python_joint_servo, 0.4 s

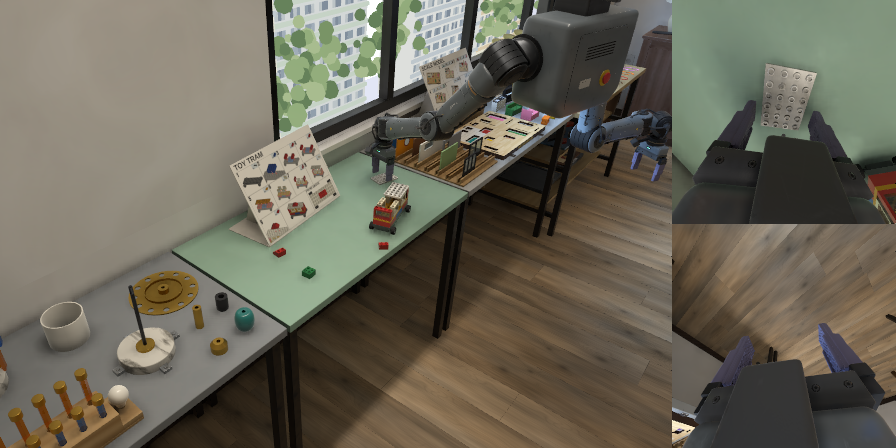R joints -3 -3 96 98 32 -96 -23, -55 -603 77, 0 0 -100, -97 26 0, 94. L joints 35 2 -9 40 -23 -73 -62, 588 198 29, 0 0 -100, -100 1 0, 77. Torso joints 563. Base. Camera -943 1493 1080, 69 -48 -54, -57 -82 0
right.servo_j([-0.045, -0.055, 1.674, 1.704, 0.562, -1.668, -0.400])
right.gripper.move(0.094)
left.servo_j([0.611, 0.030, -0.158, 0.697, -0.410, -1.282, -1.075])
left.gripper.move(0.077)
torso.move(0.563)
base.move(0.000, 0.000, 0.000)

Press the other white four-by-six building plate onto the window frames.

left.servo_j([0.628, 0.029, -0.175, 0.641, -0.389, -1.239, -1.087])
left.gripper.move(0.065)
